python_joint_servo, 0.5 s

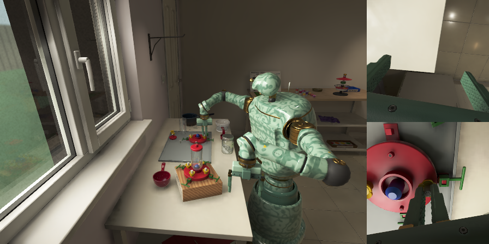R joints 109 80 -99 125 122 -99 -7, 416 -344 865, 1 9 -100, -99 14 0, 10. L joints 100 73 -76 117 132 -127 152, 461 380 934, 6 11 -99, -90 44 0, 110. Torso joints 213. Base. Camera 826 1015 1525, -17 -91 -37, -98 20 -4
right.servo_j([1.905, 1.397, -1.730, 2.182, 2.125, -1.724, -0.120])
right.gripper.move(0.010)
left.servo_j([1.748, 1.280, -1.324, 2.044, 2.302, -2.223, 2.644])
left.gripper.move(0.110)
torso.move(0.213)
base.move(0.000, 0.000, 0.000)

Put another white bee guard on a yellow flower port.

right.servo_j([1.908, 1.397, -1.728, 2.183, 2.129, -1.728, -0.117])
right.gripper.move(0.007)
left.servo_j([1.747, 1.280, -1.324, 2.044, 2.301, -2.221, 2.643])
